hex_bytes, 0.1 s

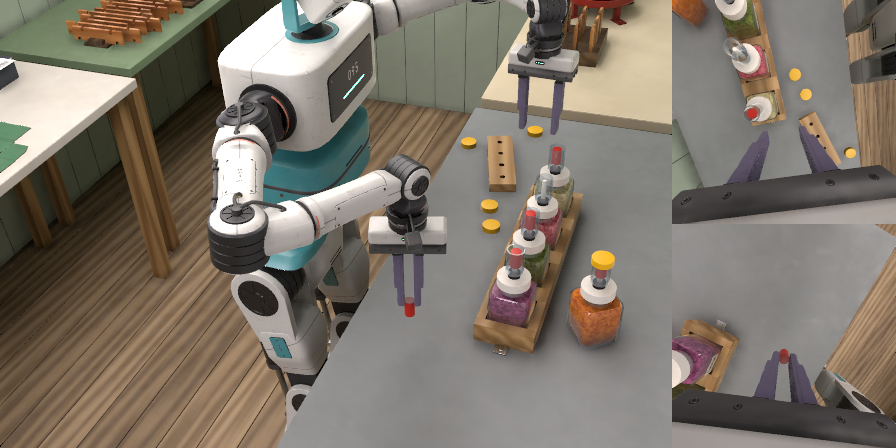R 54 994 1077, 0 100 0, -99 0 10, 18. L 354 894 1475, 1 100 0, -88 1 47, 55. Base. Camera 1096, -5 61 79, 100 8 0

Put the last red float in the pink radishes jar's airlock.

746748789800800800FFF77C8C48677FB7FD8E4821800800800
